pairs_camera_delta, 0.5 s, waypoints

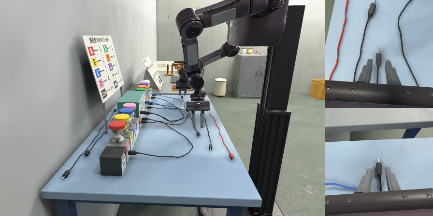R 154 -111 1692, 0 63 78, 100 0 0, 28. L 174 86 1067, 1 100 -10, -100 1 -3, 27. Base. Camera 462, 0 -95 -31

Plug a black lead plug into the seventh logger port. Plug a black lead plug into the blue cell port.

R: position x=+0 y=+14 z=+17 rotation rx=-0.1 ry=-0.1 rz=+0.1 | L: position x=+0 y=+30 z=-3 rotation rx=+0.6 ry=-0.4 rz=-0.4 | base forward=+0 left=+0 turn_left=+0.0
